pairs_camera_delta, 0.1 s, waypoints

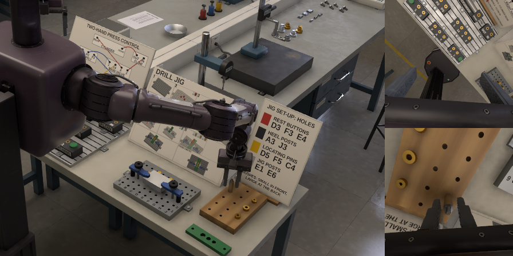R 131 184 1895, -8 82 56, -99 -13 5, 28. L -477 -316 1841, -8 82 57, 99 -1 16, 110. Base. Camera 1274, 8 -82 -57

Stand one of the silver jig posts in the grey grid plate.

R: position x=+0 y=+2 z=+1 rotation rx=-0.2 ry=+0.4 rz=+0.1 grip=-21 | L: position x=+0 y=+0 z=+0 rotation rx=-0.3 ry=-0.1 rz=+0.2 | base forward=+0 left=+0 turn_left=+0.0
